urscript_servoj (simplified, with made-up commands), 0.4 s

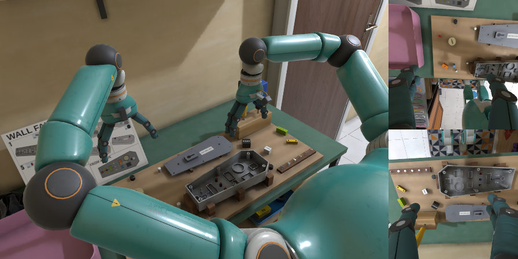R joints 139 58 -77 103 118 -97 -12, 435 -69 252, 0 0 -100, 0 100 0, 126, tips 0 -74 146, 12 73 147, -12 73 147. L joints 155 81 -104 88 -60 103 -53, 496 300 308, 0 0 -100, 0 -100 0, 126, tips 0 74 146, 12 -73 147, -12 -73 147. Torso joints 381. Base. Camera -51 397 736, 70 -38 -60, -53 -85 -7
right: servoj([2.4177, 1.0078, -1.3443, 1.8020, 2.0650, -1.6889, -0.2058])
right: rq_move(0)
right: set_thumb([0.000, -0.074, 0.146])
right: set_index([0.012, 0.073, 0.147])
right: set_middle([-0.012, 0.073, 0.147])
left: servoj([2.7024, 1.4171, -1.8101, 1.5412, -1.0477, 1.7999, -0.9207])
left: rq_move(0)
left: set_thumb([0.000, 0.074, 0.146])
left: set_index([0.012, -0.073, 0.147])
left: set_middle([-0.012, -0.073, 0.147])
set_torso([0.381])
set_base([0.000, 0.000, 0.0000])

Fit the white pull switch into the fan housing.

right: servoj([2.2870, 1.1214, -1.3663, 1.8710, 2.0007, -1.6465, -0.2837])
right: rq_move(60)
right: set_thumb([0.000, -0.058, 0.146])
right: set_index([0.012, 0.052, 0.147])
right: set_middle([-0.012, 0.052, 0.147])
left: rq_move(62)
left: set_thumb([0.000, 0.058, 0.146])
left: set_index([0.012, -0.052, 0.147])
left: set_middle([-0.012, -0.052, 0.147])
set_base([0.000, 0.000, -0.0001])
